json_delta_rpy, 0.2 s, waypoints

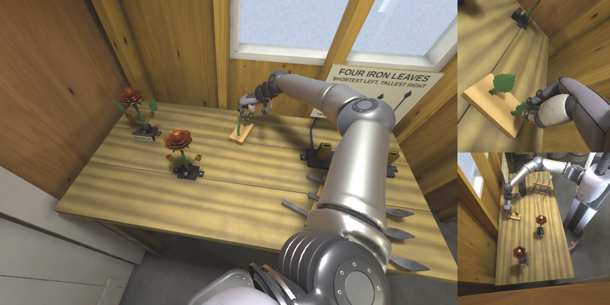R 569 -384 928, 0 0 -100, 86 52 0, 0, tips 12 31 104, 20 41 105, 6 44 105, -8 34 54. Base. Head -31 53. Camera 115 -41 1443, 52 -31 -80, -51 -86 0

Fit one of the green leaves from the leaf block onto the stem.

{"arm": {"position": {"x": -0.2, "y": -0.5, "z": 4.4}, "thumb": {"thumb_x": 2.0, "thumb_y": 12.1, "thumb_z": -4.1}, "index": {"index_x": -1.0, "index_y": -2.4, "index_z": -2.0}, "middle": {"middle_x": -1.1, "middle_y": -4.4, "middle_z": -2.1}, "ring": {"ring_x": 0.0, "ring_y": 0.0, "ring_z": -2.4}}}
